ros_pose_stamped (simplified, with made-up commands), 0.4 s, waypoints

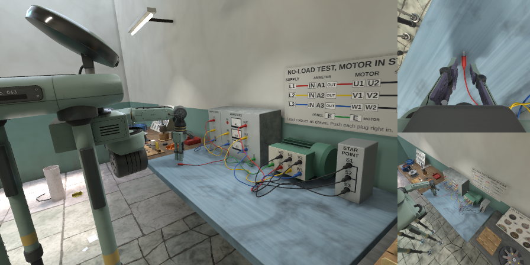R 544 253 56, -7 8 -99, 79 62 0, 26. Base. Camera 97 -759 437, 48 85 -23, 86 -51 -8
pose: {position: {x: 0.5436, y: 0.2533, z: 0.0557}, orientation: {x: -0.437, y: -0.898, z: -0.022, w: 0.050}}
gripper: {position: 0.0262}
base: {forward: 0.0000, left: 0.0000, turn_left: 0.000}

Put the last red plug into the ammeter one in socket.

pose: {position: {x: 0.5493, y: 0.2468, z: 0.0183}, orientation: {x: -0.434, y: -0.899, z: -0.022, w: 0.048}}
